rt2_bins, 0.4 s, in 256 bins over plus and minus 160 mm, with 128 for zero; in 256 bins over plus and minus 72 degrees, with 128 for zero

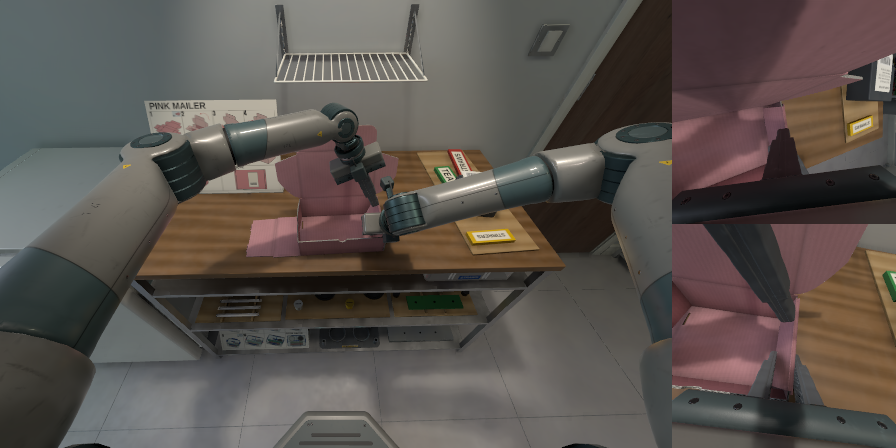R 633 -122 38, 56 4 -83, 7 -100 0, 27. L 687 -109 106, 5 -40 -91, 6 -91 41, 0. Base. Head 0 47. Camera 136 -1 605, 68 0 -73, 0 -100 0

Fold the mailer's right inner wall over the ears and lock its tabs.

0 128 128 128 128 128 128 254 128 127 126 128 128 128 255 128 128 128 128 128
